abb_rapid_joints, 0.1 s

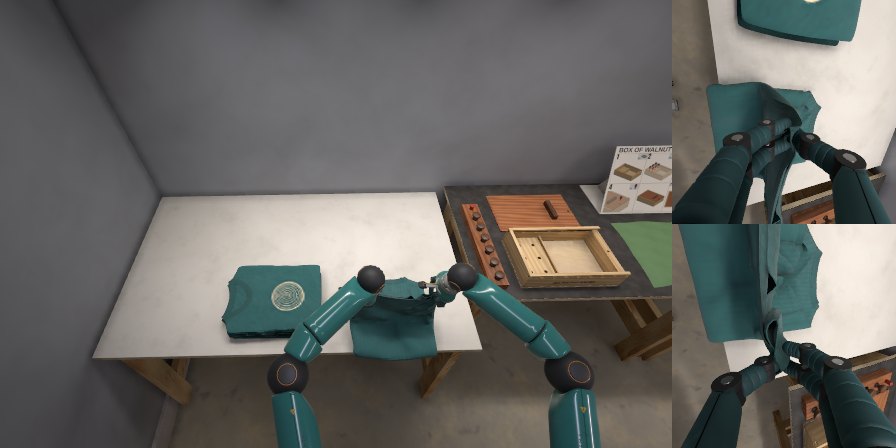R joints 125 46 -80 65 -89 83 -133, 680 -103 225, 33 2 -95, 95 1 33, 0, tips 0 -7 145, 12 6 147, -12 4 147. L joints 123 48 -79 68 -90 85 48, 673 123 219, 31 0 -95, 95 1 31, 0, tips 0 13 144, 12 0 146, -12 0 146. Torso joints 404. Base. Camera 137 210 1201, 65 0 -76, 0 -100 -1
T_ROB_R: MoveAbsJ [124.9,45.8,-79.8,65.0,-88.8,83.4,-133.5], vmax, fine, tool0;
T_ROB_R: g_MoveTo 0.0;
T_ROB_R: Set_thumb [0.0,-7.1,145.5];
T_ROB_R: Set_index [11.5,6.2,147.1];
T_ROB_R: Set_middle [-11.5,4.0,147.2];
T_ROB_L: MoveAbsJ [123.5,48.4,-78.8,68.0,-89.9,84.8,47.8], vmax, fine, tool0;
T_ROB_L: g_MoveTo 0.0;
T_ROB_L: Set_thumb [0.0,12.9,144.4];
T_ROB_L: Set_index [11.5,-0.1,146.5];
T_ROB_L: Set_middle [-11.5,0.5,146.1];
Set_torso [403.9];
Set_base [0.0,0.0,0.0];

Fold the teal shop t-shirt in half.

T_ROB_R: MoveAbsJ [124.1,45.0,-80.1,63.5,-89.9,81.6,-134.2], vmax, fine, tool0;
T_ROB_R: Set_thumb [0.0,25.4,122.8];
T_ROB_R: Set_index [11.5,-21.2,131.2];
T_ROB_R: Set_middle [-11.5,-22.4,130.6];
T_ROB_L: MoveAbsJ [122.6,47.5,-79.1,66.2,-90.9,83.0,46.9], vmax, fine, tool0;
T_ROB_L: Set_thumb [0.0,-17.4,125.9];
T_ROB_L: Set_index [11.5,24.6,130.7];
T_ROB_L: Set_middle [-11.5,24.3,130.3];
Set_base [0.3,0.1,0.0];
